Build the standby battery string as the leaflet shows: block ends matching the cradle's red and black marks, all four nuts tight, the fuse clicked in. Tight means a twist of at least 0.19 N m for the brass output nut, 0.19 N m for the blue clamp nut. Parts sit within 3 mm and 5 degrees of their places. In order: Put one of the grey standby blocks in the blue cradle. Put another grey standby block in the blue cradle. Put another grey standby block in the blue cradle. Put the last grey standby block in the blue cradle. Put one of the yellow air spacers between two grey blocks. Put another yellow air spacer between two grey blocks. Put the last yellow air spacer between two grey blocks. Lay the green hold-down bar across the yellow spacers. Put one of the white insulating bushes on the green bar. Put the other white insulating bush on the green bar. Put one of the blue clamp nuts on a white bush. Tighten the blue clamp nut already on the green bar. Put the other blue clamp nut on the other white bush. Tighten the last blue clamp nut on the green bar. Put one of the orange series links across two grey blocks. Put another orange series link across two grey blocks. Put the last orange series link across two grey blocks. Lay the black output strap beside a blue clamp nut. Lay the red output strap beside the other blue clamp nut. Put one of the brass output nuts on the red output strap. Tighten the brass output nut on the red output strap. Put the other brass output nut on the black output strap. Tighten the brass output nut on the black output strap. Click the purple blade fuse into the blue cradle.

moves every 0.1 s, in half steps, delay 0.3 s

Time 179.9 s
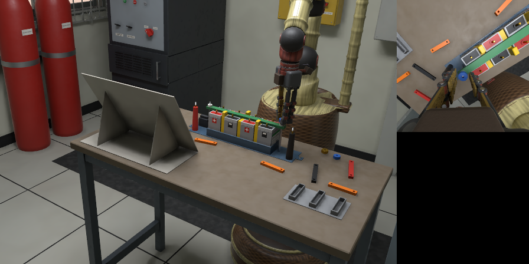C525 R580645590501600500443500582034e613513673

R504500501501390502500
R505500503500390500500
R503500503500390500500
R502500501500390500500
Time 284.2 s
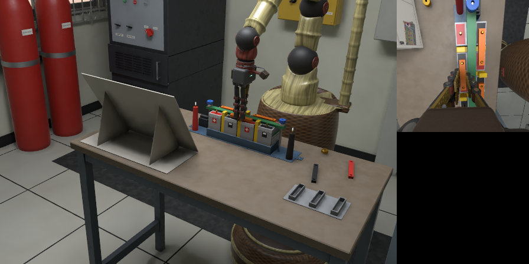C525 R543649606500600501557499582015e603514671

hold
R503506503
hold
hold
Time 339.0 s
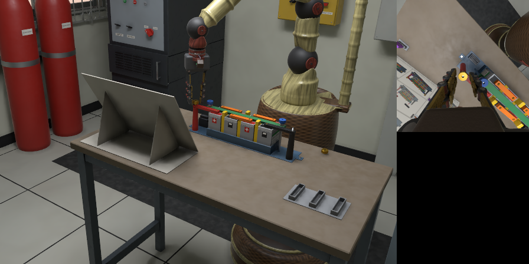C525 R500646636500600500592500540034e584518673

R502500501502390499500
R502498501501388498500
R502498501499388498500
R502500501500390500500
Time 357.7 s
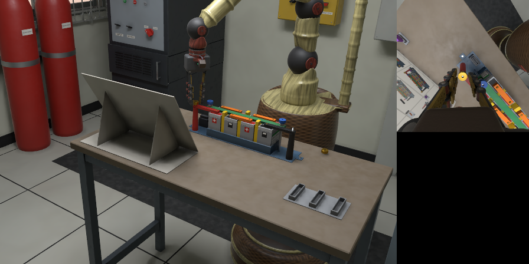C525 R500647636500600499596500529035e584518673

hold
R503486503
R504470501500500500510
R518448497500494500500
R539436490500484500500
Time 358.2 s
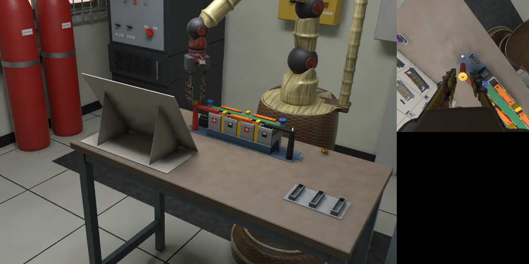C525 R500646636500600499596500528035e585517674

R571448479500462500500
R599474467502438499500
R612496461502420499500
R609506460501410498500
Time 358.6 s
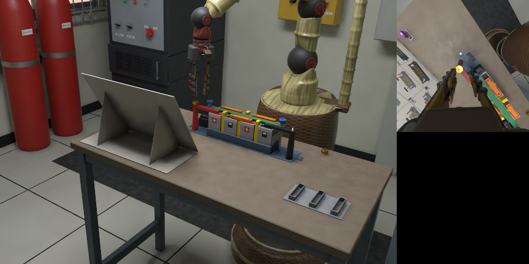C525 R508635633499600499591501542039e595513677

R602508464501406496500
R595508468499404496500
R589508470499404498500
R585508471499404498500
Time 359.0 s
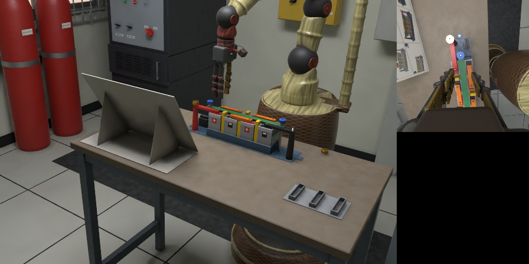C525 R531635625499600501547500588045e608511680

R585508471499404498500
R583508471499404498500
R581508472501404498500
R581508472501404498500
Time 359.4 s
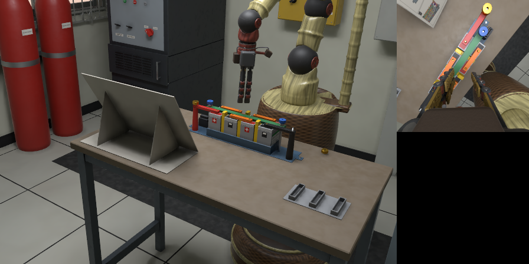C525 R550636618499600500477500597045e616511685

R583506471499404496500
R583506471499404496500
R587508470499404498500
R589508468499404498500
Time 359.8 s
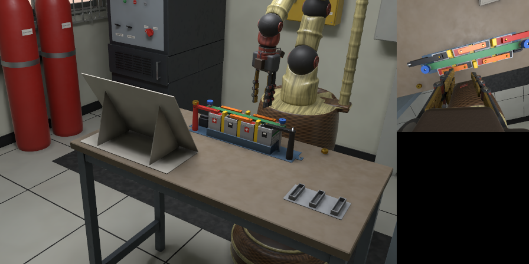C525 R567638611499600500419499558045e619511689

R594510466499404498500
R600512463501404498500
R607518461501408498500
R611528459499416496500
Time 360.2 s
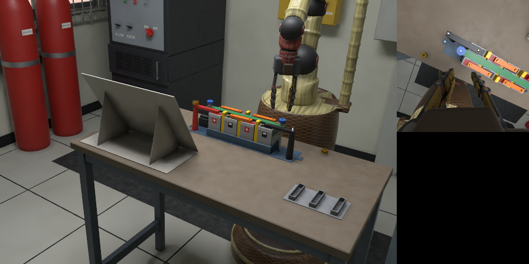C525 R585639604499600500401499490045e619511690

R612542461499432496500
R604556463499450496500
R587576468499472496500
R568590475499490496500
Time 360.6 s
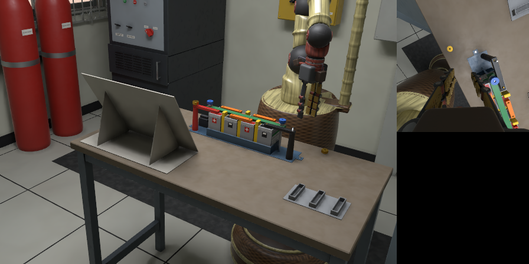C525 R608645596499600500424499434045e618512683

R542588487
R521574494
R509552502
R505532503
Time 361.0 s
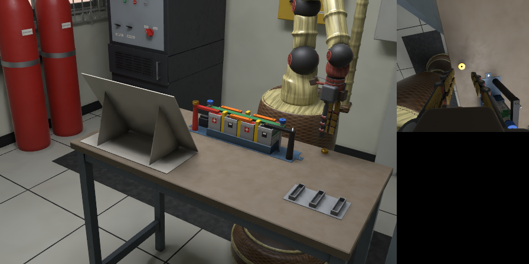C525 R622663590499600501433500425045e620516665

R503516503
hold
hold
hold
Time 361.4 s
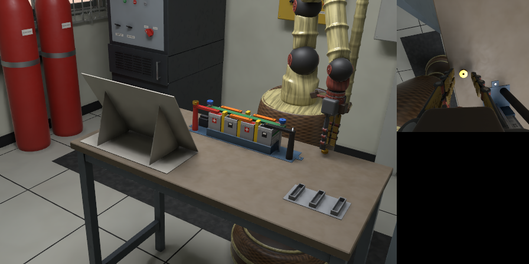C525 R623671590500600500433500426045e621519659

hold
hold
hold
R501500502
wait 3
R500504500
R500508500
R500510500
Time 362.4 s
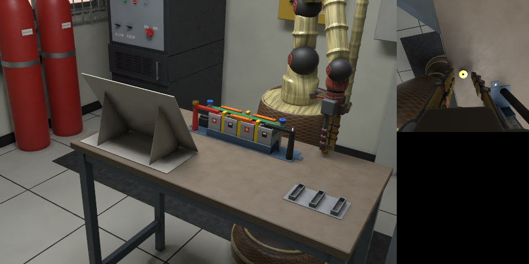C525 R623671590500600500433500426045e620519659

R501510502
R501512502
R502512501
R502512501
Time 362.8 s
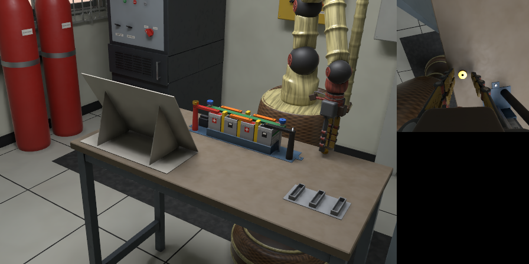C525 R623673590500600500433500426045e620519658

R503512503
R503510503
R502508501
R501506502
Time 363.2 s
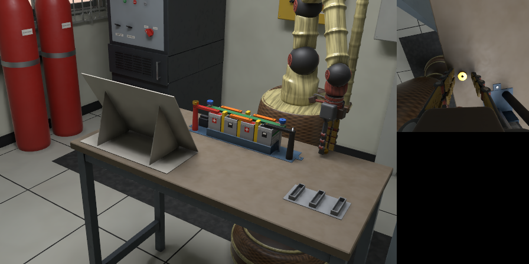C525 R623675590500600500433500426045e621521655

R501506502
R502506501
R501500502
R502500501
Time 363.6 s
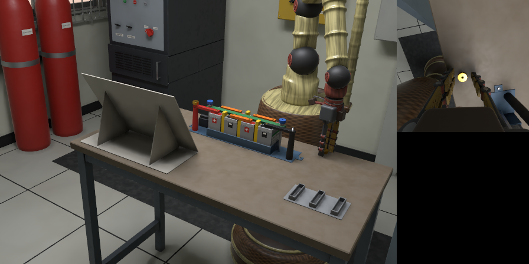C525 R623677590500600500433500426045e621521654

hold
hold
hold
hold
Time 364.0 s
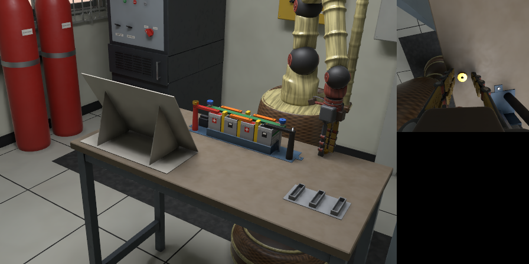C525 R623677590500600500433500426045e621521654

R502496501500500500465
R502492501
hold
hold
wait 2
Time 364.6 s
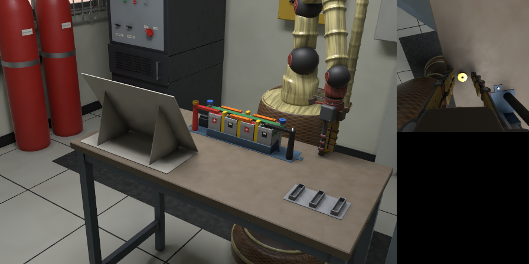C525 R623676590500600500433500426045e621521655

hold
hold
hold
hold
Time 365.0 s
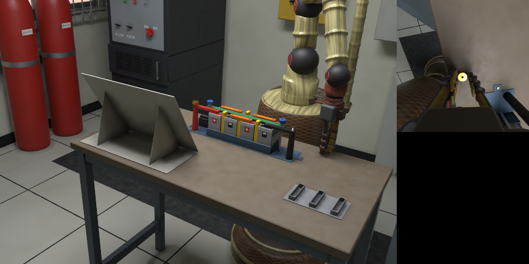C525 R623676590500600500433500426023e621521655

hold
hold
R501484504
R499466502499498502500
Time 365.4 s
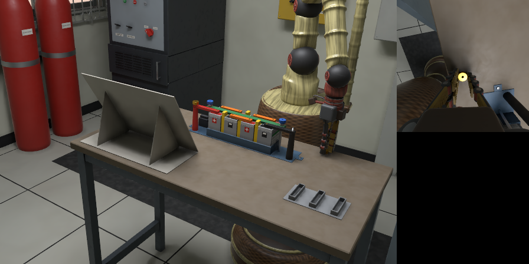C525 R623676590500600500433500426022e621521655

R491436498499492502500
R480414495501480502500
R461404488502452501500
R448408483502424501500
